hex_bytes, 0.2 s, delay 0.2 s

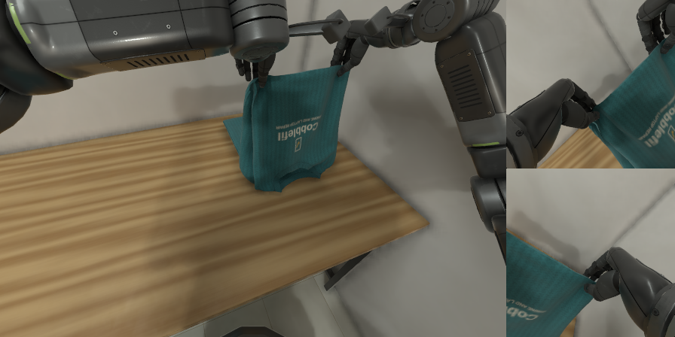R 211 154 518, -15 89 43, -30 -45 84, 3, tips 10 31 124, 24 48 125, 3 51 127, -13 49 122, -28 49 109. L 17 153 443, 0 89 45, 0 45 -89, 1, tips 18 -36 125, 21 -53 126, 4 -50 126, -13 -47 122, -27 -49 109. Base. Head 0 35. Camera 461, 0 71 71, 100 0 0

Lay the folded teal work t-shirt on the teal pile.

8028758DF8107F37F2FFF8008008008008008008008008008008008008008008007BC7998DF800800800FFF800800800800800800800800800800800800800800800800800800800800
